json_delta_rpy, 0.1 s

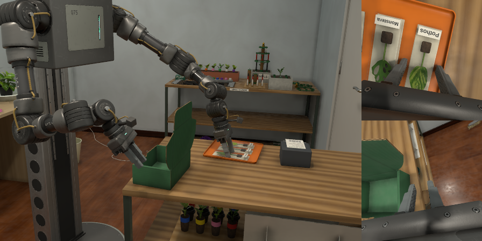R 512 -206 895, 54 27 -80, 23 -96 -16, 26. L 654 307 779, 34 3 -94, 9 -100 0, 62. Base. Camera 1110 -1116 1350, -43 86 -28, 89 45 2

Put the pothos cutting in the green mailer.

{"left": {"grip": 0.53}}
